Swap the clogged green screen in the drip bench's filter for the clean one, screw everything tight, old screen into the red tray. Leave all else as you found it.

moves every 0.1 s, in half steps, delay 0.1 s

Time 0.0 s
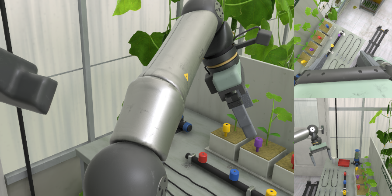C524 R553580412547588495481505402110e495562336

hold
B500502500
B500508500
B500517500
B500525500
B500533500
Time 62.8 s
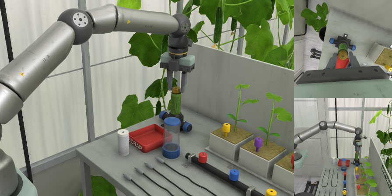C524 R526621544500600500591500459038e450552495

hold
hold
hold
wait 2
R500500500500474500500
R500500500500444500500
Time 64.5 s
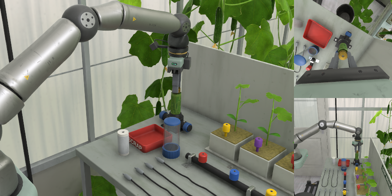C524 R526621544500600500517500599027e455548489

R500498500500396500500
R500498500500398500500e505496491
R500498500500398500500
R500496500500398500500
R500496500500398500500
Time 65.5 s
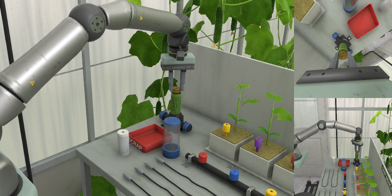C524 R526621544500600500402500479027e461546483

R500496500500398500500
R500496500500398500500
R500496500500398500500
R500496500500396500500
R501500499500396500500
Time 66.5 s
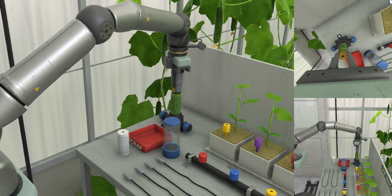C524 R526620544500600500538500408027e466546477

hold
hold
R499480499
R500458497
R507448484
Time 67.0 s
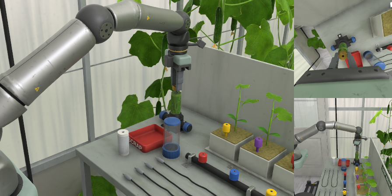C524 R526617544500600500540500408027e466546476

R513454466
R523472442500502500500
R530492423
R535516412499502501500
R534538413
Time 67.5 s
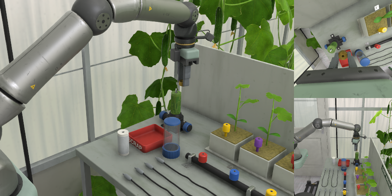C524 R532610527500600500539500408027e467537465

R527568432500502500500
R519590454
R511604474
R507608484
R501608493
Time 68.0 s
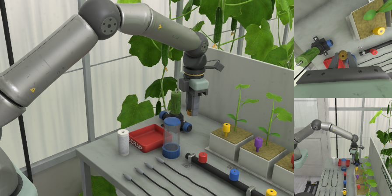C524 R537632515500600500538500407027e472539461

R500602497
R500582500
R500560500
R499536501
R499522501
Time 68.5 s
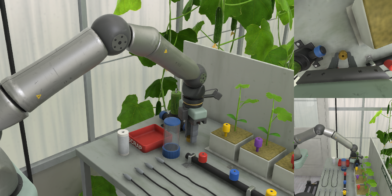C524 R537655514500600500538500407027e478549463

R500510500
R500504500500500500518
hold
hold
hold
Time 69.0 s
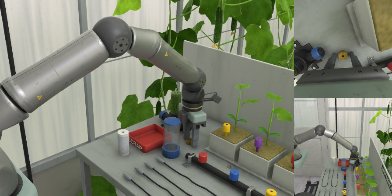C524 R537657515500600500538500407045e478551464

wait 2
R501476499500502497500
R503450500501504493500e477464500
R499424504501504487500
R496408510502506483503
R489404520502510477500
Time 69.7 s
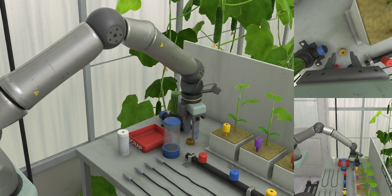C524 R537647515506600501536499407045e474544464

R479412530502514472500
R468430544505514469500
R463448550506514467503
R462466555508514466500
R459476557508514466500
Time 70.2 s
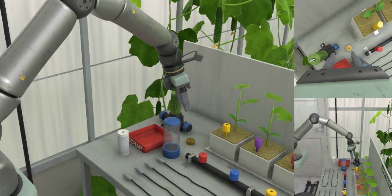C524 R531626524532595503523495403051e455527467

R456482557509514467500
R460488559509512467504
R476498577512506470500
R505524558508508477500e458540570
R532534525505506486500e488544553
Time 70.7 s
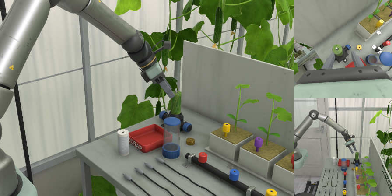C524 R521622540559580505511498401055e434525481

R537536513e515538531
R538536503
R533528501
R518516501
hold
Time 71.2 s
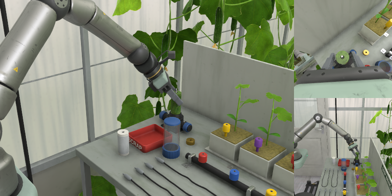C524 R530631544564576505508500400055e437535490

hold
R500500500500500500477
hold
hold
hold
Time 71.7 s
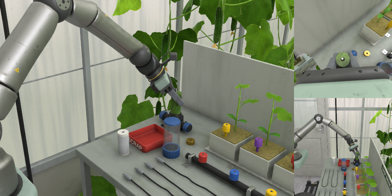C524 R531632544564576505508500400035e437536491

hold
R500500500500500500495
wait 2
R500478500
R500454500
R499434499
R500426500
R500420500
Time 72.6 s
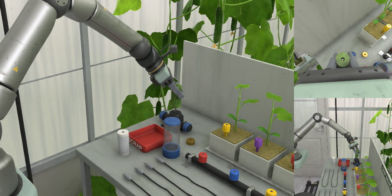C524 R530623544564576505508500400035e437532487

R499420499
R496424496500502500500
R490432490500504500500
R478456471500510500500
R462478453501518501500
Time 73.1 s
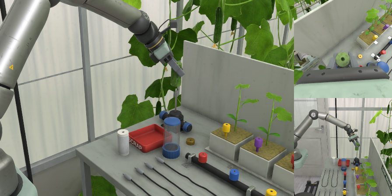C524 R529602543564576504507500400035e435523478

R446494437500524500500
R439506428499526501500
R442532430499526501500
R452560437499524499500
R465584455499518499500e477512527
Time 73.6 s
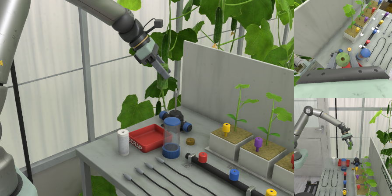C524 R516602526563577491486500401035e424515472

R475596474500510500500
R487598488
R496592493500502500500
R500572497
R500548500
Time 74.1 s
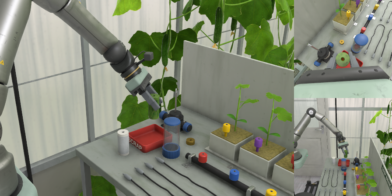C524 R510627519563576485477500403035e422522483

R499522501
hold
R500500500
hold
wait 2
R500520500
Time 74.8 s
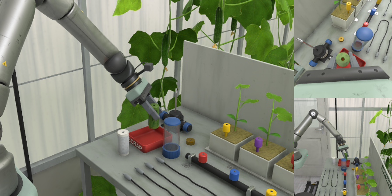C524 R510633519563576485477500403035e422526486

R500540500
R500548500
R500546500
R500534500
R499522501
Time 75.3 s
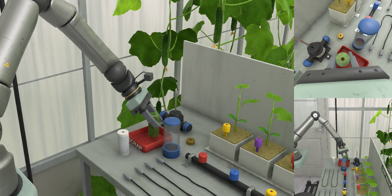C524 R510643519563576485477500403035e423531492

R497510500
R500504500500500500519
hold
hold
hold
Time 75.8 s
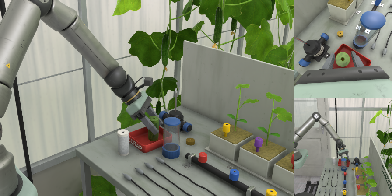C524 R510646519563576485477500403054e423534494

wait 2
R496478502
R490452502
R487432502
R483424500
R471436486500502500500e474456458
